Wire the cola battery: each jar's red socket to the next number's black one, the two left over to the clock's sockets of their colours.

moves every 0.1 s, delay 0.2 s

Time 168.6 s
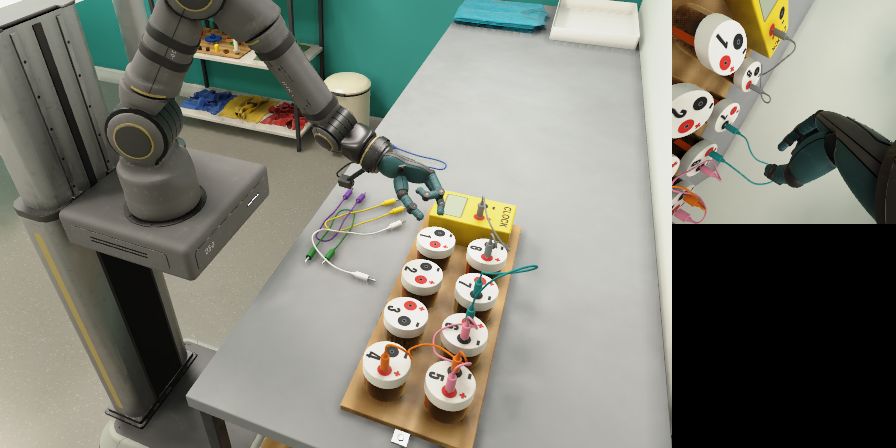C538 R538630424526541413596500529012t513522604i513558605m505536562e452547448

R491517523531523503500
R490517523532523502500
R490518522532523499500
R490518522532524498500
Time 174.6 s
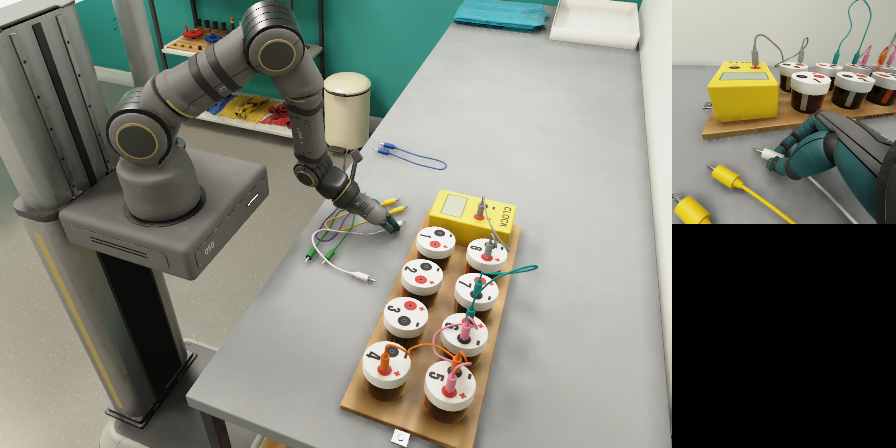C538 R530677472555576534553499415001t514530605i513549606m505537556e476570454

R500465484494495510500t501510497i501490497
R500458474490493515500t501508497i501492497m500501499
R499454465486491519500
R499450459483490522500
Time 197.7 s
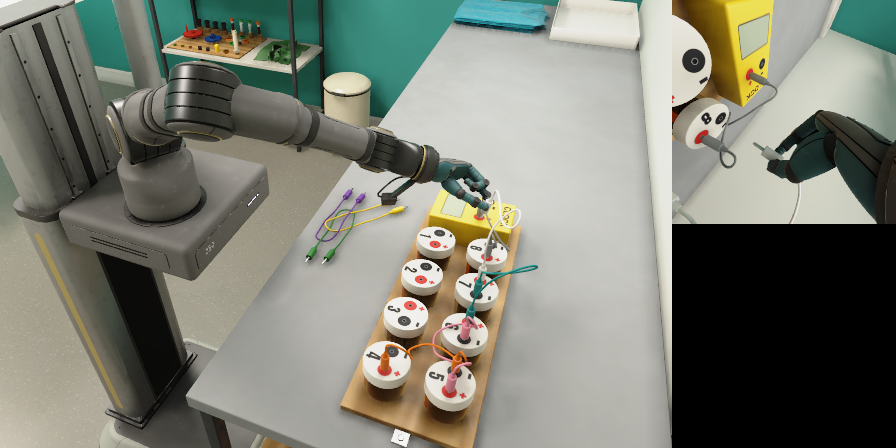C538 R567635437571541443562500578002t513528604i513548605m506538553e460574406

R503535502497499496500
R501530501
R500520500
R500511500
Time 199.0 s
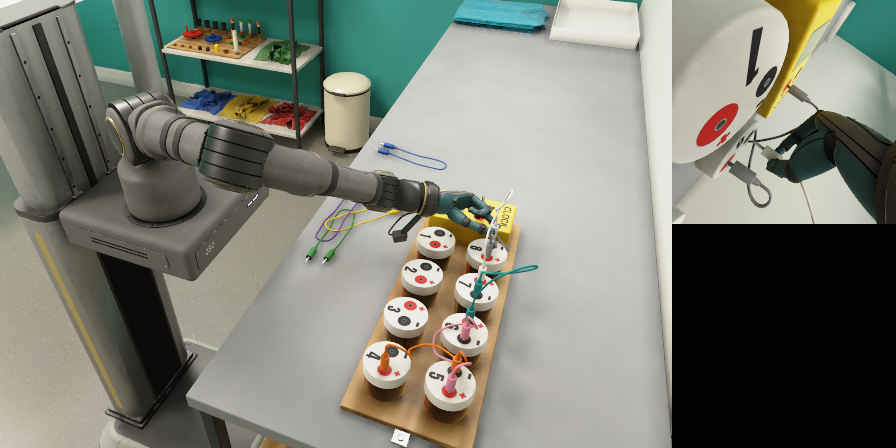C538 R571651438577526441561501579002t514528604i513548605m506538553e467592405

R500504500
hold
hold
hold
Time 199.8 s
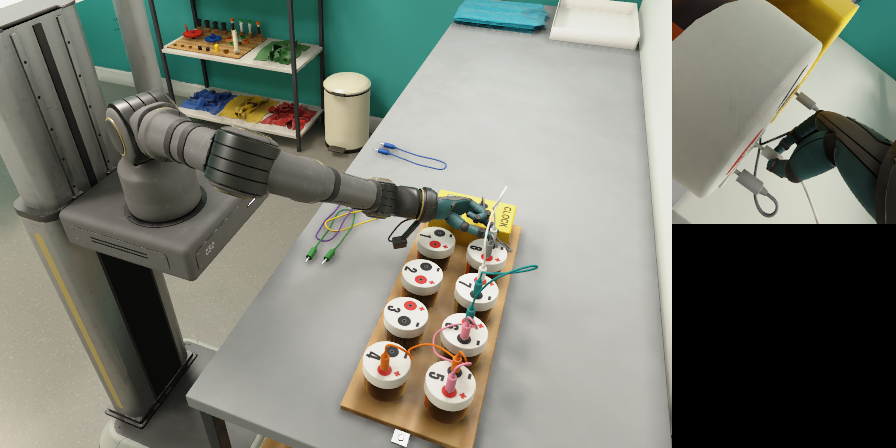C538 R571653439577523441561502579002t514528604i515548606m506538553e469595406

hold
hold
hold
hold
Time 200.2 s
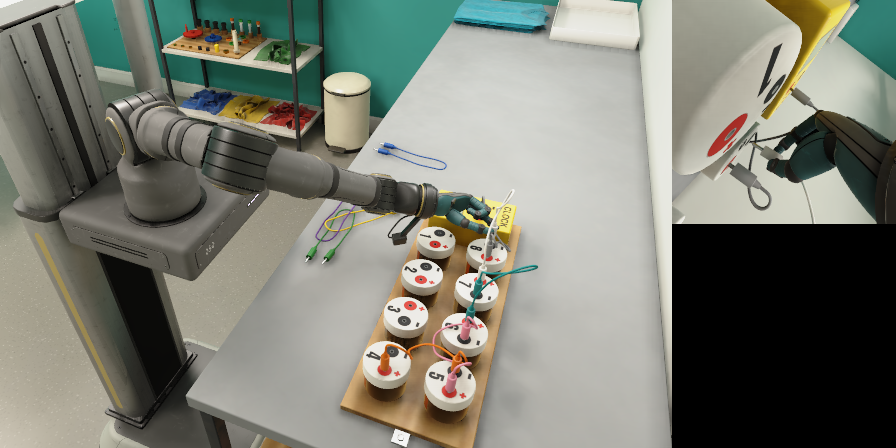C538 R571651439577523441561502579002t513528604i515548606m506538553e468593405

R500499500504500495500
R500499500508500491500
R500500499508500491500
R500502499
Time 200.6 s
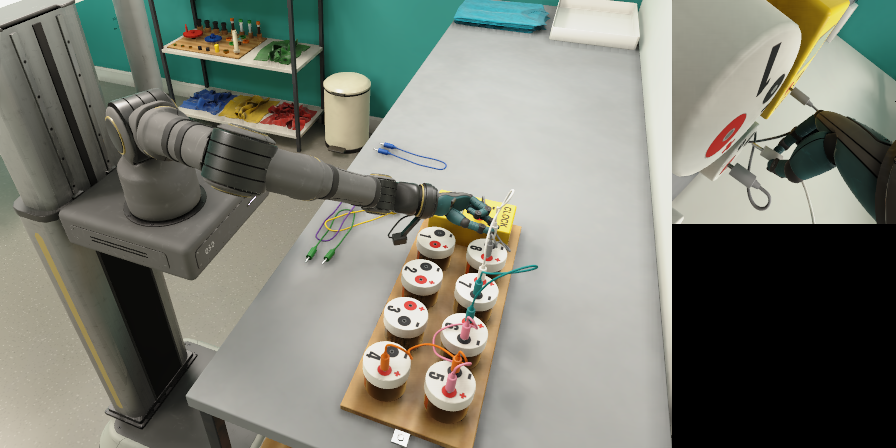C538 R571651439577522441561500579002t513528604i515548606m506538553e468593405

R500504499
R500507500
hold
hold
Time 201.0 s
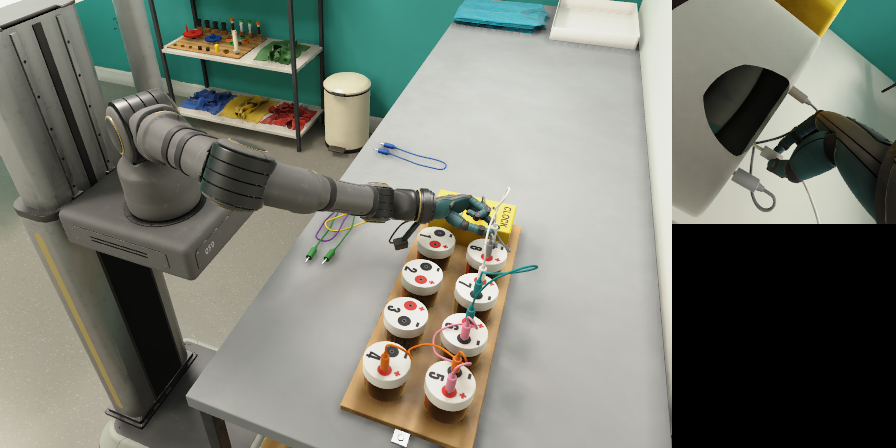C538 R571652439579520442560491579002t513528604i515548606m506538553e467598404

R500501499
hold
hold
R500495499
R500491500
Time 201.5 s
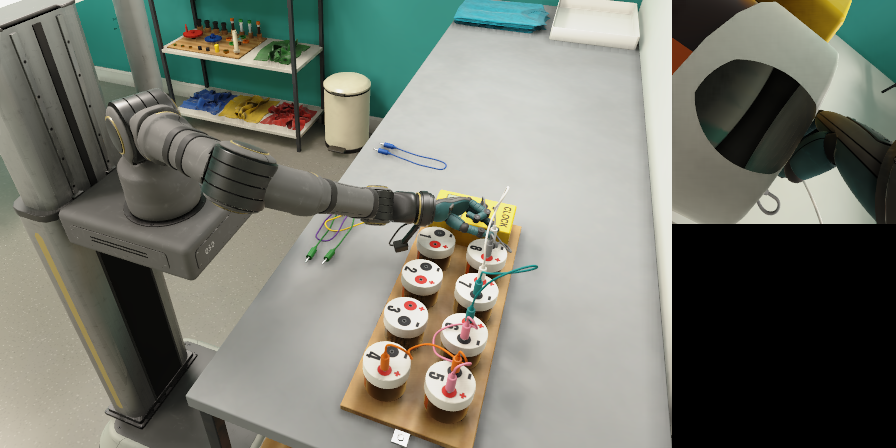C538 R571653439579520442560491579002t513528604i515548606m506538553e467599404

R500490500e498497498
hold
hold
hold
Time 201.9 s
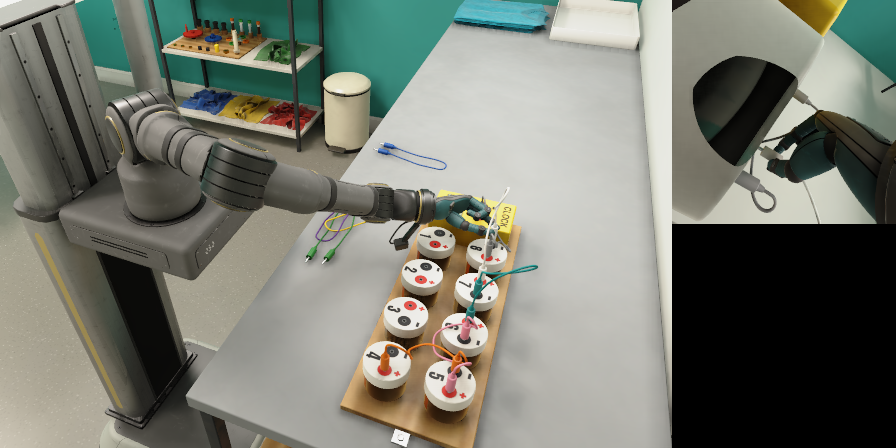C538 R571651439579520442560491579002t513528604i515548606m506538553e467598404

hold
R499501499503500499500
R499504499505500498500
R499506499505500498500
R499508499
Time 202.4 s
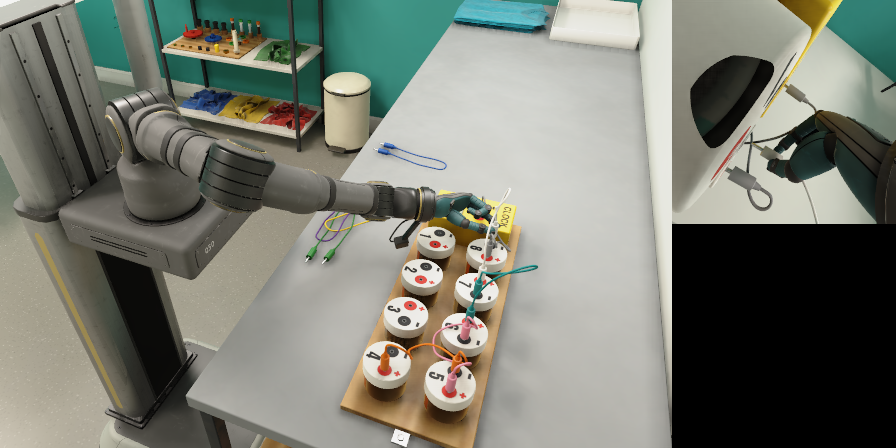C538 R571650439579520442560491579002t513528604i515548606m506538553e467598403

hold
hold
hold
hold
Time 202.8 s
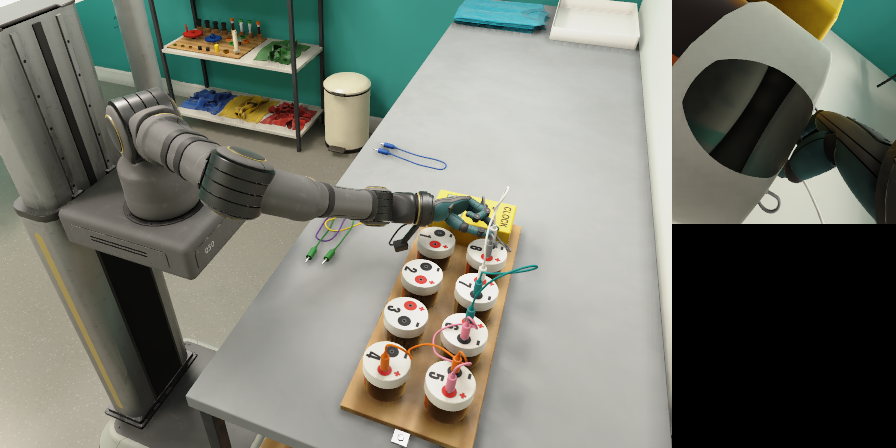C538 R571653439579521443560486579002t513528604i515548606m506538553e466601403

hold
R500495500
R500491500
R500490500
hold
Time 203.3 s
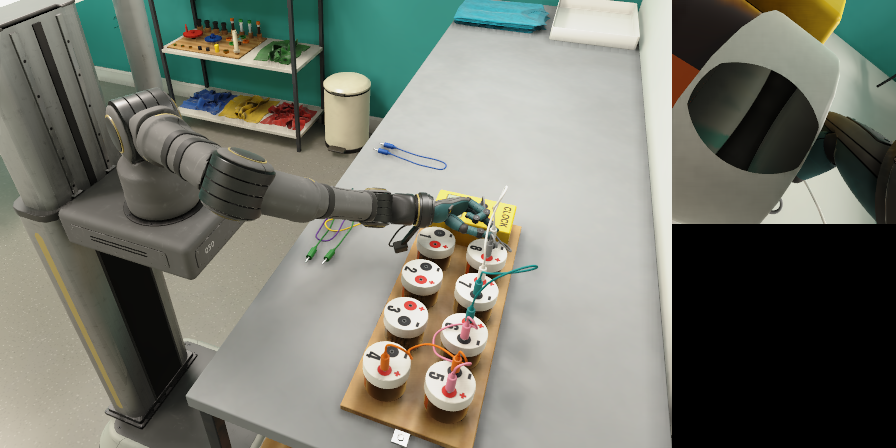C538 R571653439579521443560486579002t513528604i515548606m506538553e466601403

hold
hold
hold
R500502499501500500500
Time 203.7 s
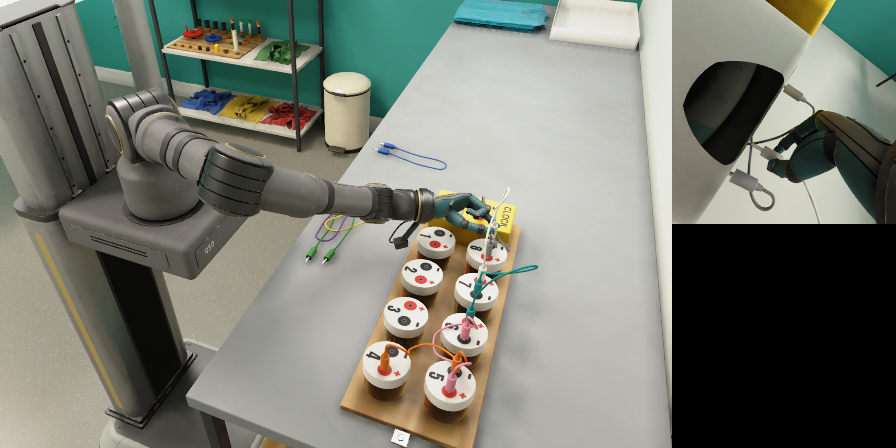C538 R571651439579521443560486579002t513528604i515548606m506538553e466599403

R500504499502500500500
R500507499
R500508500
hold
hold
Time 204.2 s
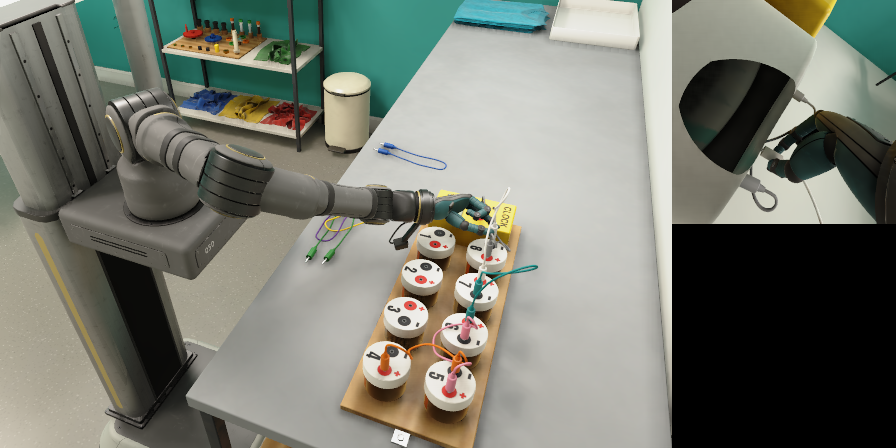C538 R571651439579522443560485578002t513528604i515548606m506538553e466600402

hold
hold
hold
R500495499
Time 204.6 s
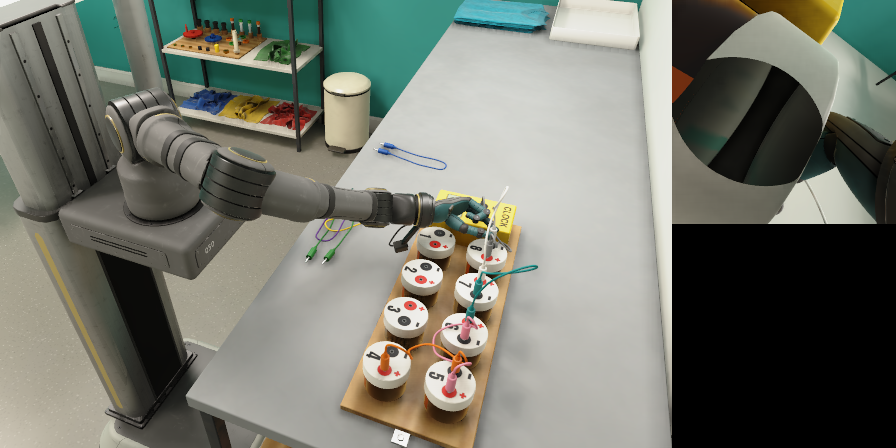C538 R571653439579522443560485578002t512528604i515548606m506538553e466601403

R500491499
R500490499
hold
hold
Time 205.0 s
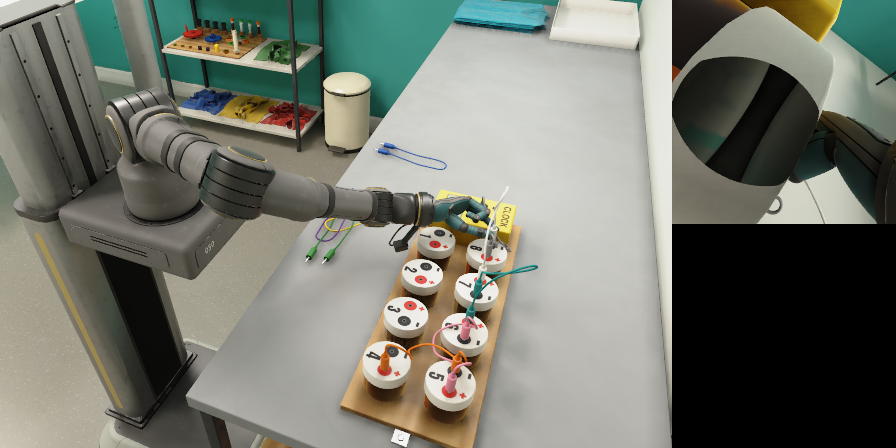C538 R571652439579522443560485578002t512528604i515548606m506538553e466601403

hold
hold
R502499498504500505500e497496498
R504498497507500510500
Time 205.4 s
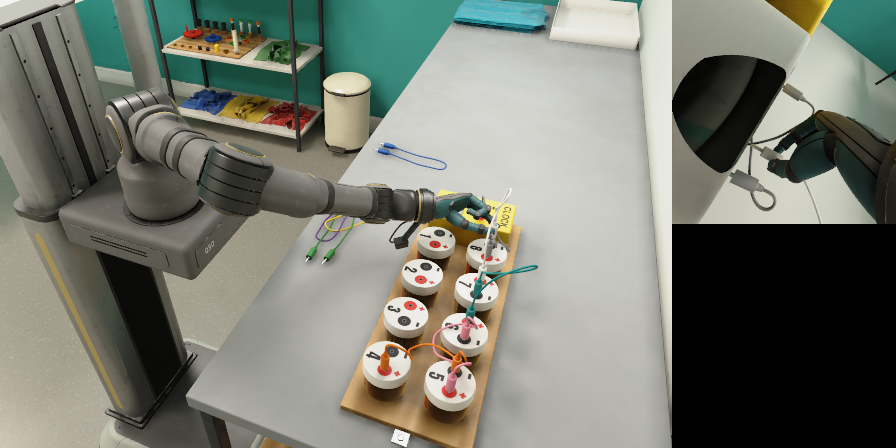C538 R571651439579522443560485578002t512528604i515548606m506538553e466599403

R505496496511500514500
R505496496511500515500
R504496497509500512500
hold
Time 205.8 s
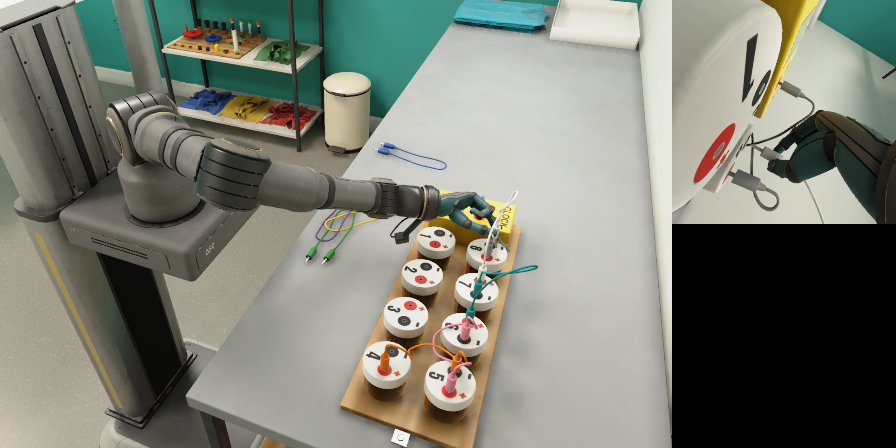C538 R572651438577534445562485577002t512528604i515548606m506538553e465597402

hold
hold
hold
hold
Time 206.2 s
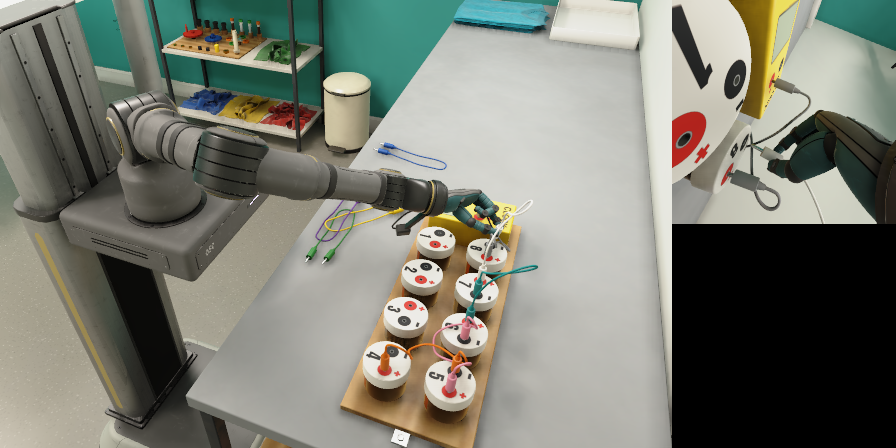C538 R573650437574543448563485576002t512528604i515548606m506538553e465593403

R499503500
R499505500
R499508500
R500508499e500508498
Re500508498
hold
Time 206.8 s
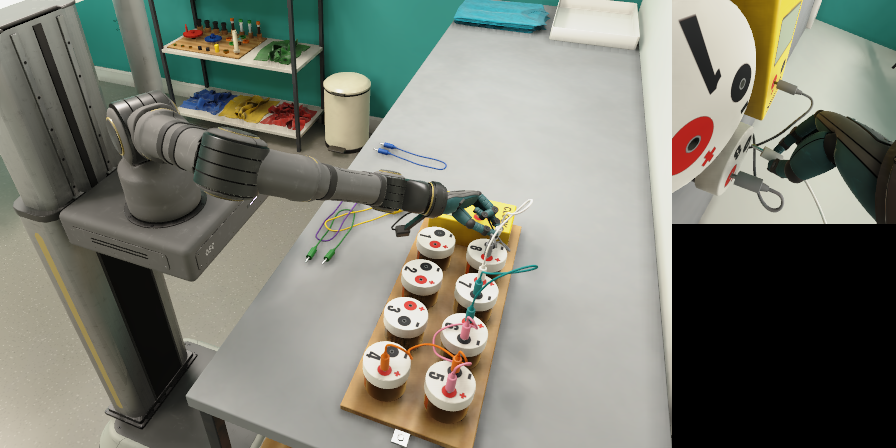C538 R572651438574543448563485576002t512528604i515548606m506538553e465594403

hold
R499500500
hold
hold
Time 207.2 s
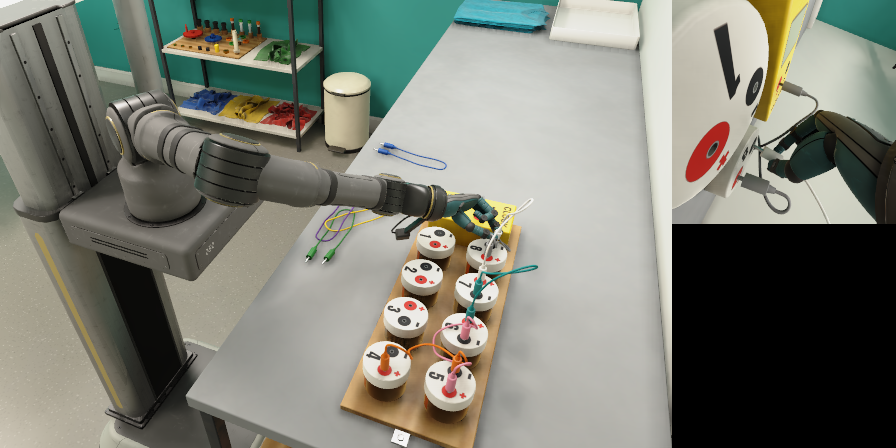C538 R573653437574543448563485576002t512528604i515548606m506538553e465595403

hold
hold
R498501501497500495500t503521491i502478489
R497502502493500490500t503524489i503475487
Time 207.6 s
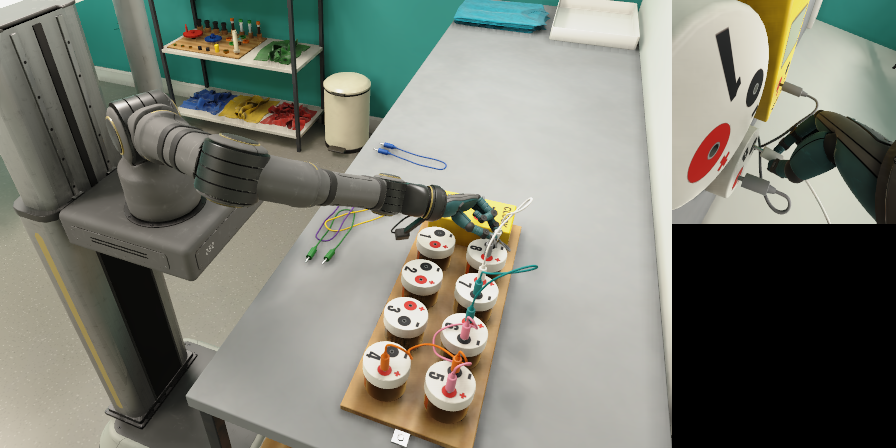C538 R572653437574543448563485576002t512528604i515548606m506538553e465595402

R495503503490500485500t503525489
R495502504489500484500
R495502503491500487500
hold
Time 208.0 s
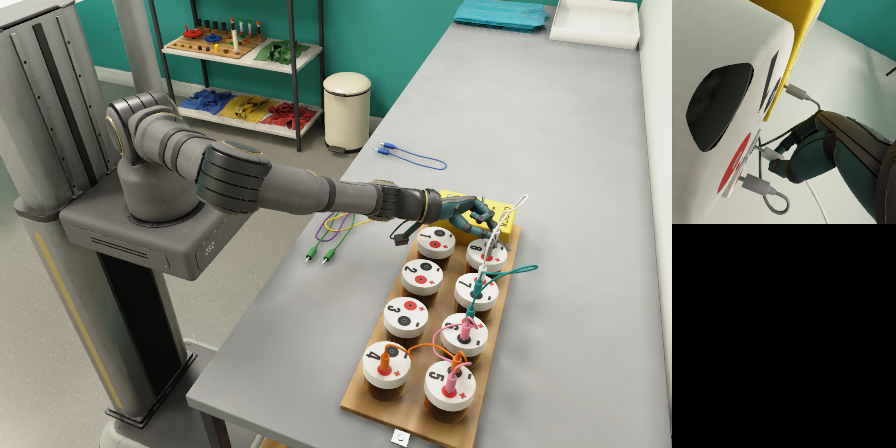C538 R572653438577532445562485577001t511529604i514548605m506538553e466598402

R498504500
R499506499e499508498
R499508499
R499507499
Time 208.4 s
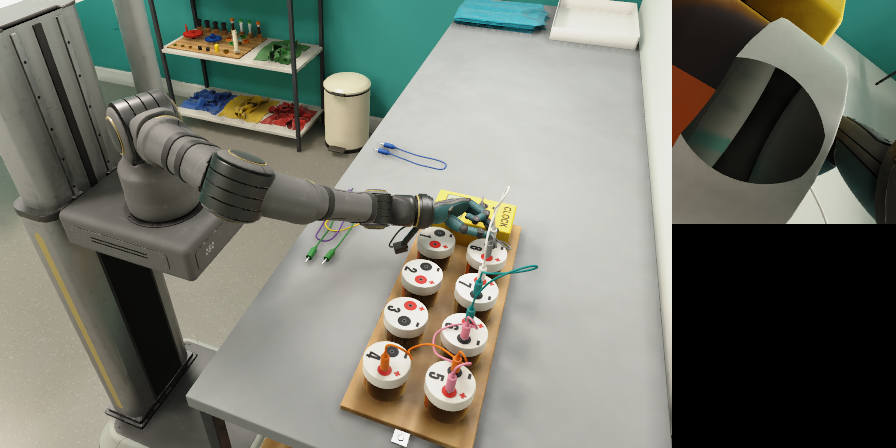C538 R571654439579522443560484578001t511529604i514548605m506538553e466602403

hold
hold
R500502499
hold
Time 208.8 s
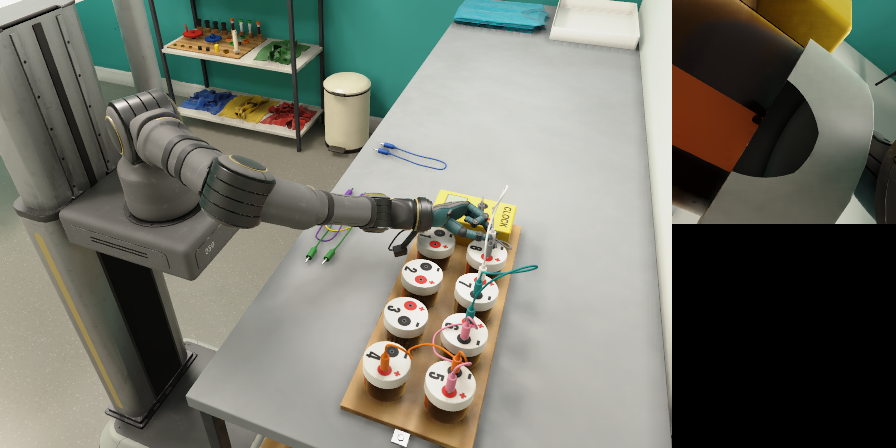C538 R571655439580521443560484578001t510529604i514548605m506538553e466604402

hold
hold
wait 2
Rt504518493i503481491m500500501
Rt503505498i501496497m500499503
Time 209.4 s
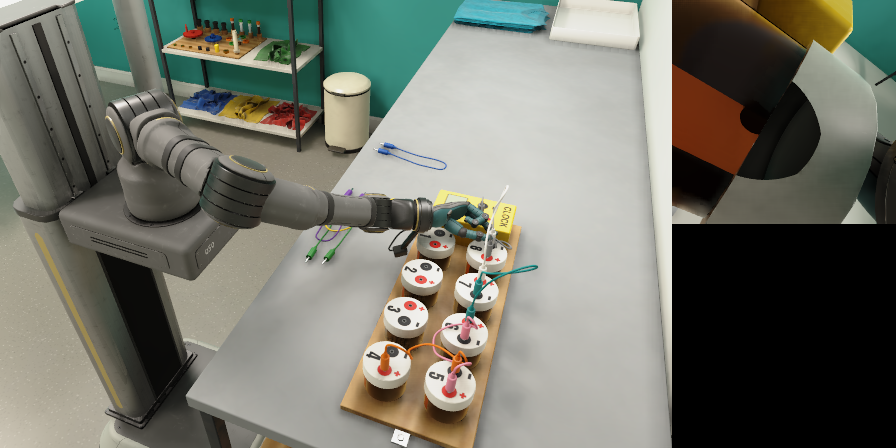C538 R571655439580521443560484578001t510529604i513548605m506538553e466605402

Rt503494501i499507500m500497507
Rt502492501i497509500m500499507
Rt502491501i498508500m500500505
Rt501495500i499504500m500501503
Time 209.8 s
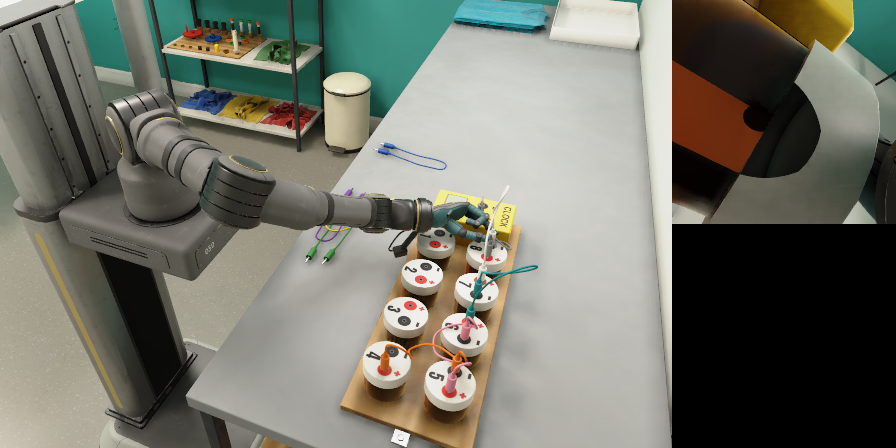C538 R571656439579522443560484578004t512527604i514552605m506536558e466605402

Rt500499500
hold
R497499501
R494498503
R486495508
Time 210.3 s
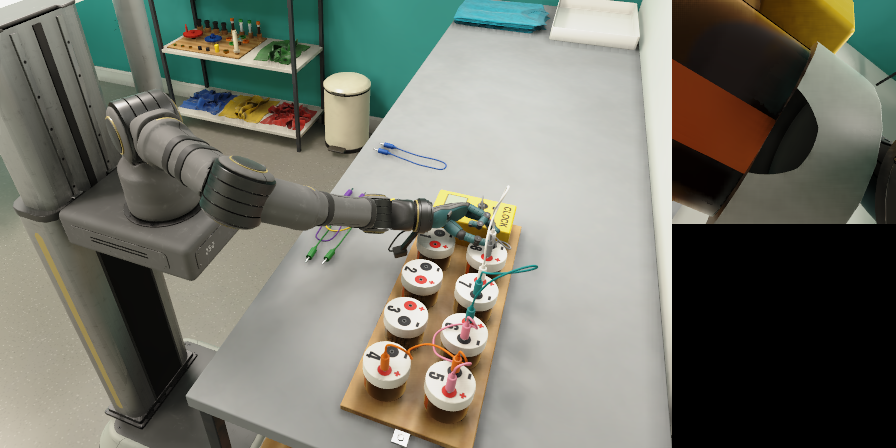C538 R571656439579522443560484578013t513521605i512558605m506537562e466605402

R478492514
R468486521e494489495
R461479526e491485492
R456469529e490480492
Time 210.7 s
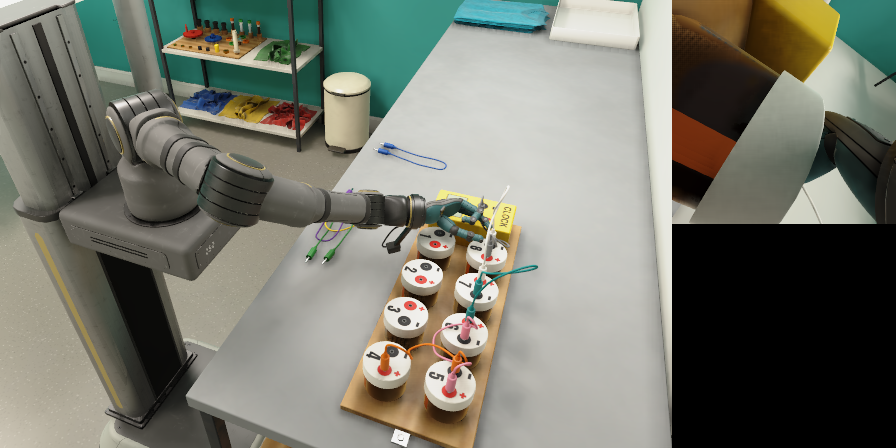C538 R566655441580522443560484578013t513522605i512558605m506537562e466603402

R455460530e491474495
R457454528e491470497
R462450525e490469498
R471450519e488468497
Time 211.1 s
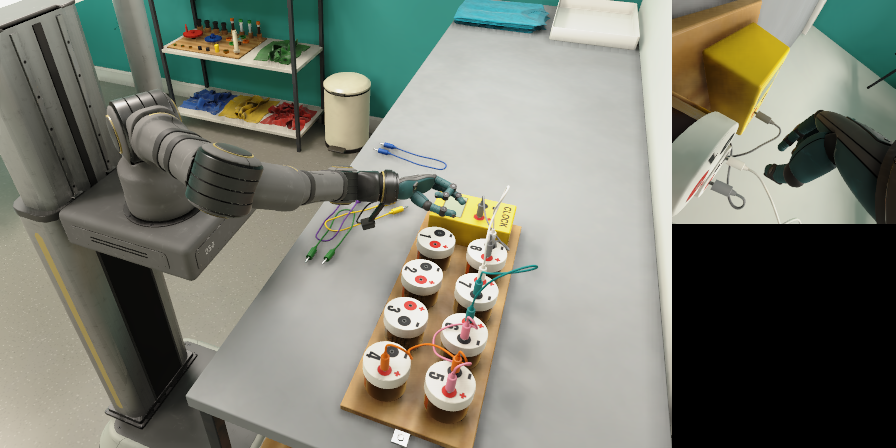C538 R554645450580522444560484578013t513522605i512558605m506537562e463598400

R481454512e488471498
R490467506e491480499
R496481502
hold
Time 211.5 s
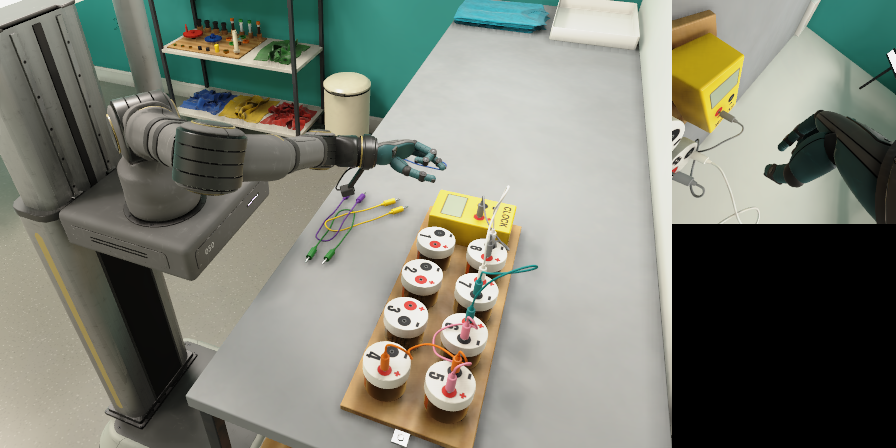C538 R545631456580522443560484578013t513522605i512558605m506537562e460588399

R500497500
hold
hold
hold
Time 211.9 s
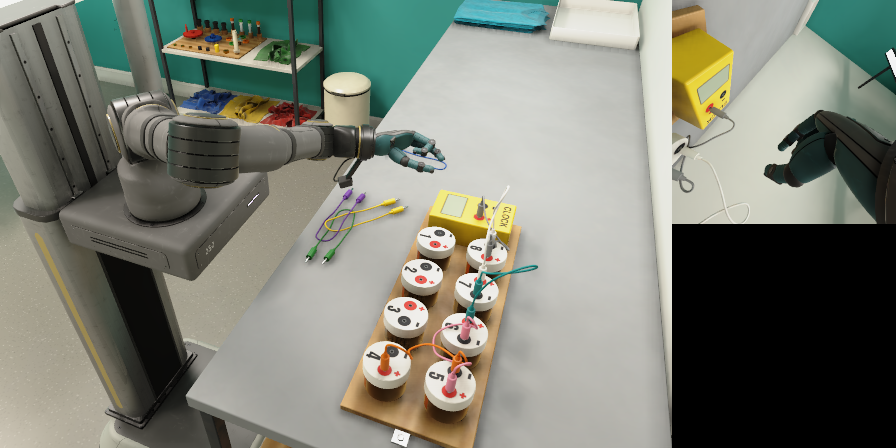C538 R545628457579522443560484578013t513522605i512558605m506537562e458586399

B493504500
B481512500
B466521500
B455527500
B451529500
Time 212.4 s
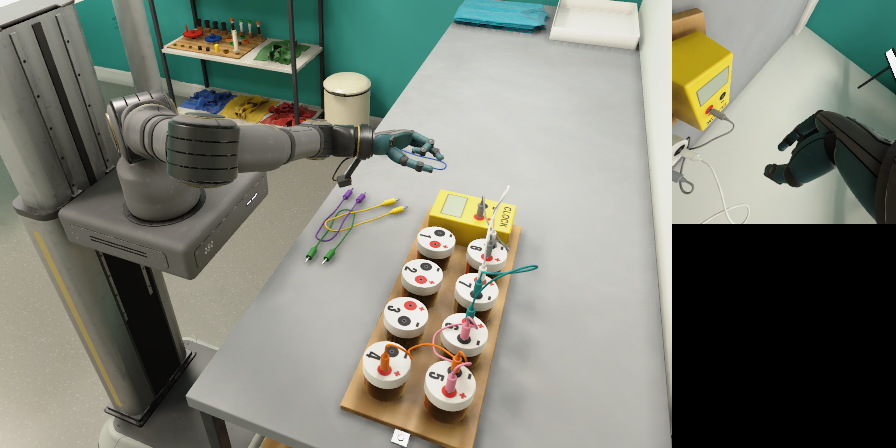C538 R543628459579522443560484578013t513522605i512558605m506537562e456586402

B453528500
B462523500
B475515500
hold
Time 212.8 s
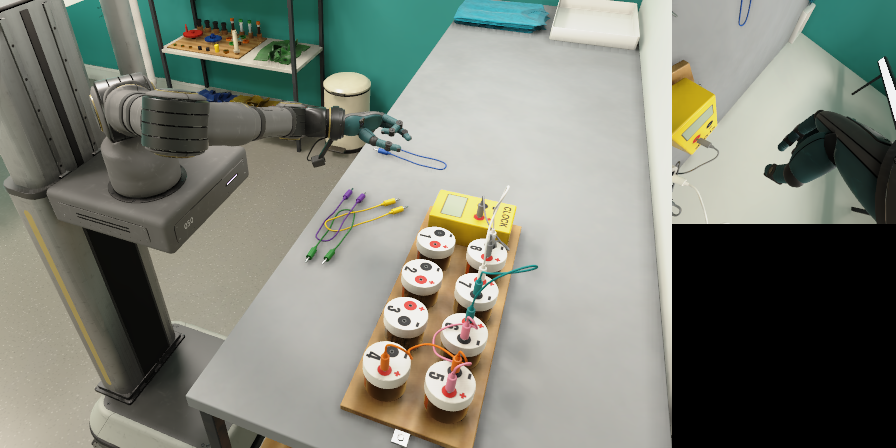C538 R530627477580522443560484578013t513522605i512558605m506537562e444586419

hold
hold
hold
hold
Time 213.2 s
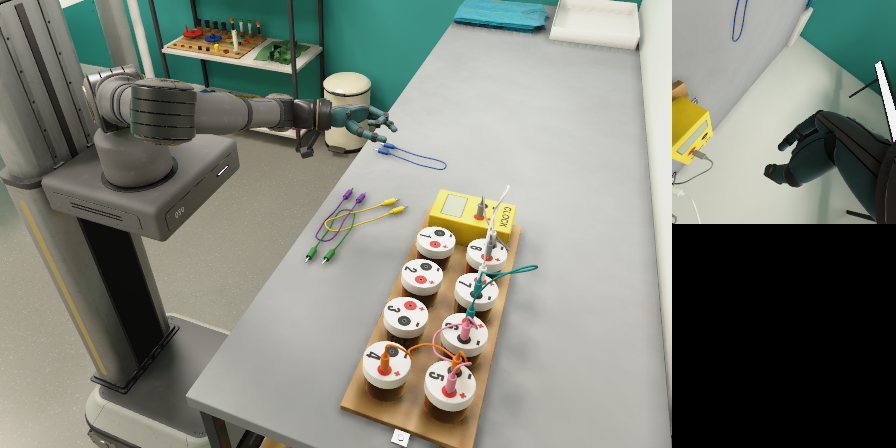C538 R525627483579522443560484578013t513522605i512558605m506537562e439586425

hold
hold
R499501499501502502500
R499502500503503505500
R498504500506507509500
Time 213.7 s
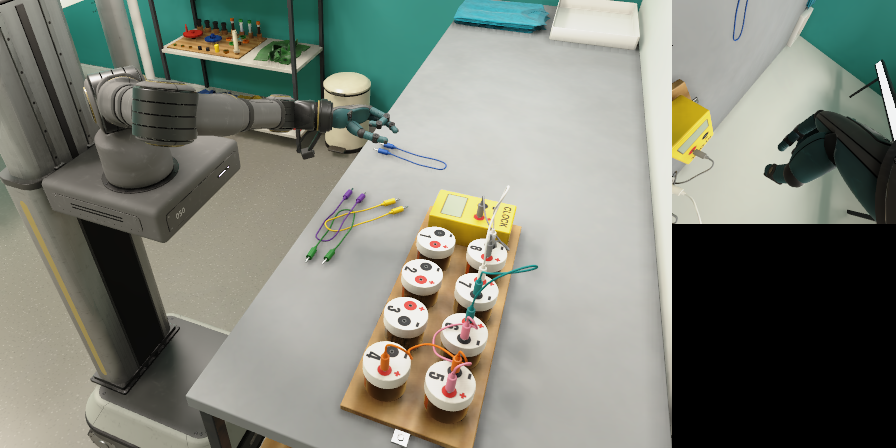C538 R526627482579522443560484578013t513522605i512558605m506537562e439586425

R497507501510510513500
R496509501514514517500e509505506
R494511501518517520500e510508506
R494513501520518522500e511512506
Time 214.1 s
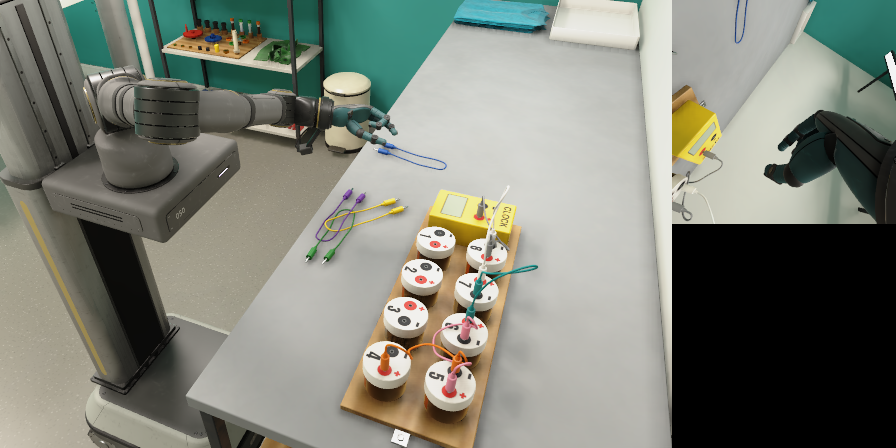C538 R525629483575530440565485574013t513522605i512558605m506537562e440585426

R493514501522519522500e510513504
R493514500523519521500e509516503
R493514500524519520500e507517501
R493514500525518518500e504518499
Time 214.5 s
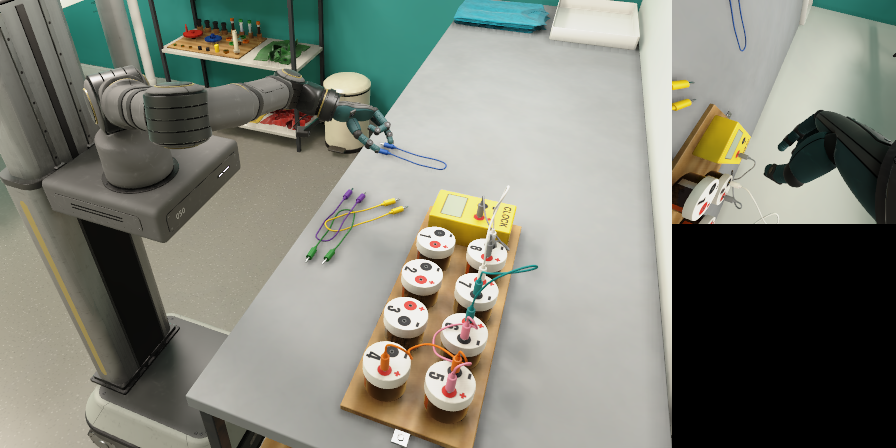C538 R523633483554556437580487558013t513522605i512558605m506537562e443588427

R494514499527518517500e501521496
R494515499528518515500e499522495
R494515498528518514500e496525492
R493515498529518512500e494526492
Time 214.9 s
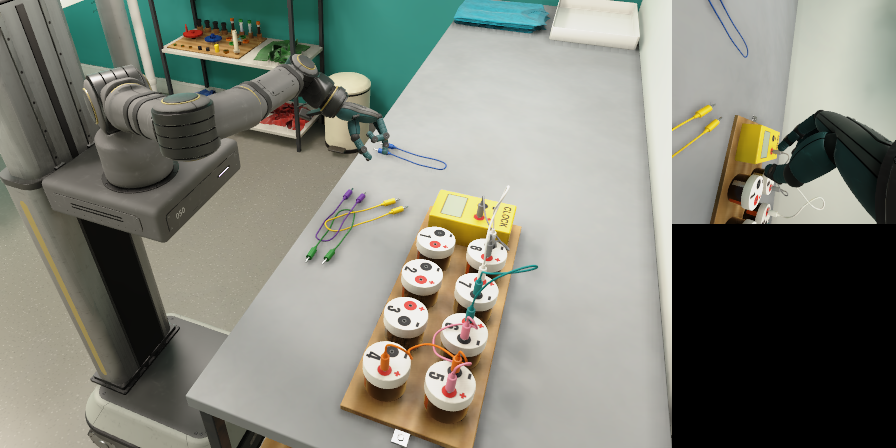C538 R520639483530580447592491538013t513522605i512558605m506537562e445593427

R493514497529518510500e490528489
R493514497530518508500e486528487
R493513496530518507500e484531488
R493513496531518505500e479532486
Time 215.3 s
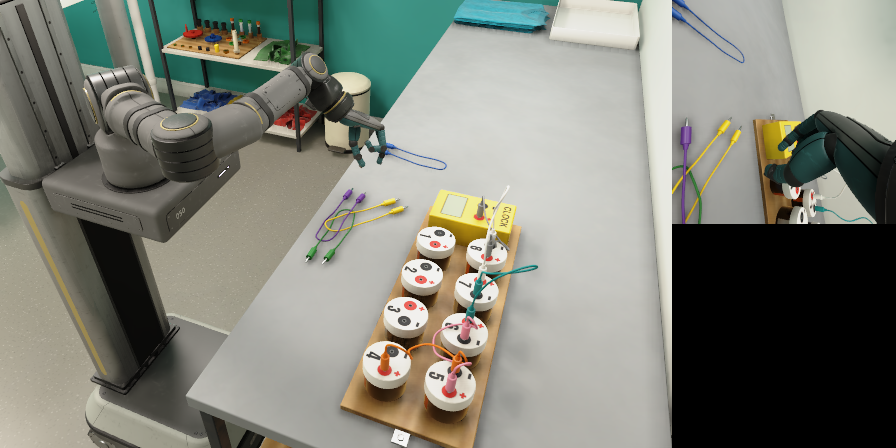C538 R517644484510595470598495518013t513522605i512558605m506537562e444601425

R492512496531518504500e475535486
R492513496531518501500e471533486
R492513497531517499500e468524485
R491514497531517497500e465514484
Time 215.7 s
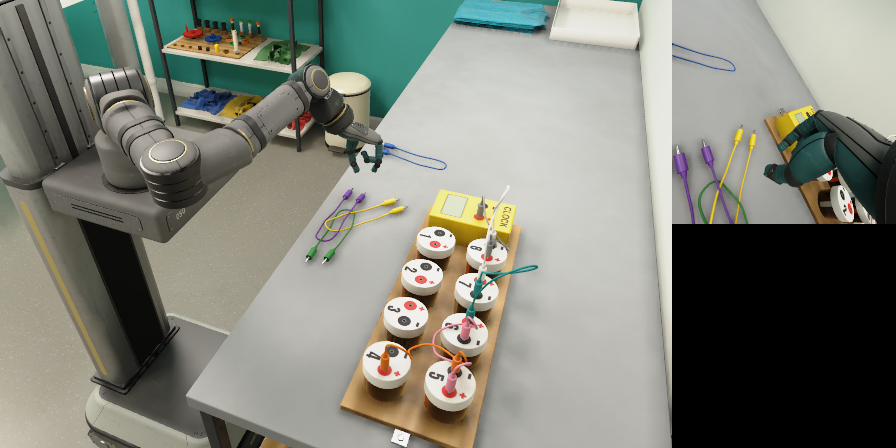C538 R515648484502600501600498498013t513522605i512558605m506537562e438611421

R491514497531517496500e463506483
R490514497531518494500e461504484
R490515497530518493500e461508487
R489517498529517491500e461513491
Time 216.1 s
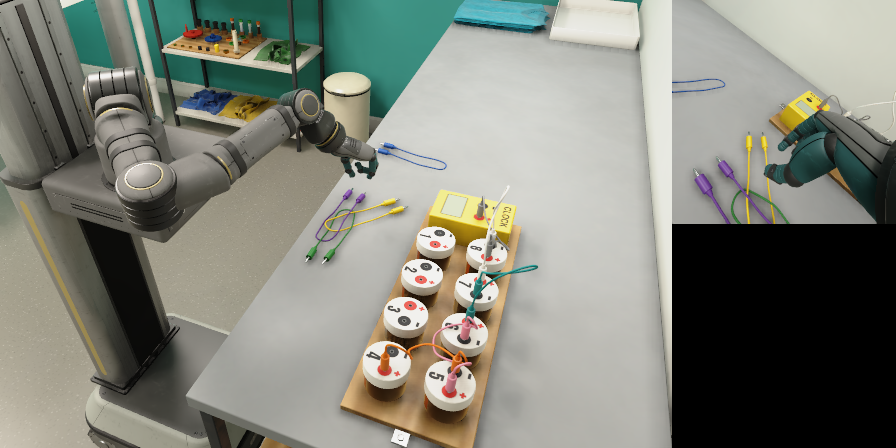C538 R512652484508594532598499479013t513522605i512558605m506537562e428617416

R489520499527516490500e461521495
R489524500524514490500e464527500
R489529501520512491500e467532504
R490531502515509493500e473530506
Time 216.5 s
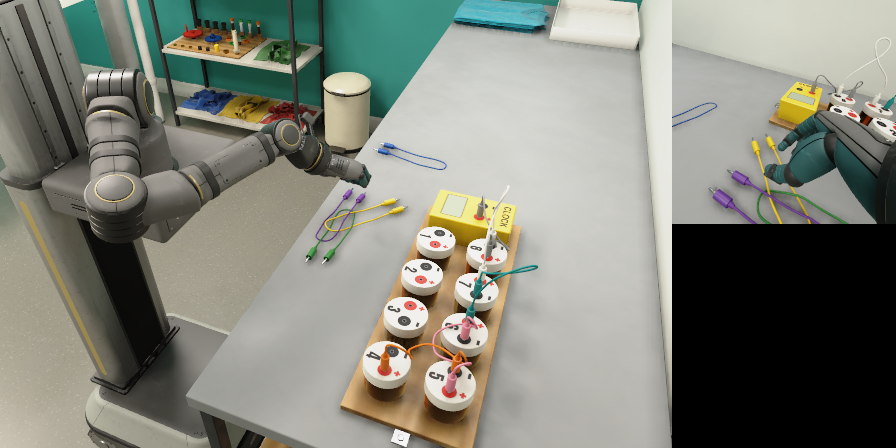C538 R510657484524579556592500461013t513522605i512558605m506537562e416620413

R492531502510506495500e481524507
R494522501506503497500e488514505
R497513500e494507503
Re498502501
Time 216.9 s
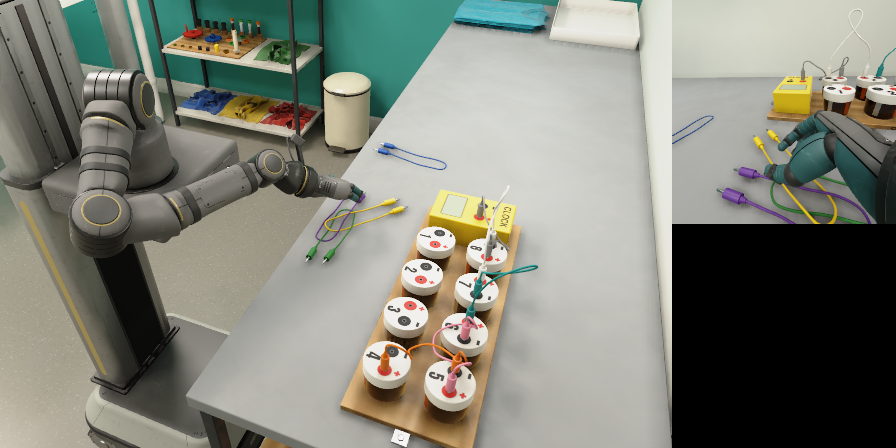C538 R507665485537565566587500451013t513522605i512558605m506537562e407629415

R500502500
hold
hold
R503502505500499500500e509496499
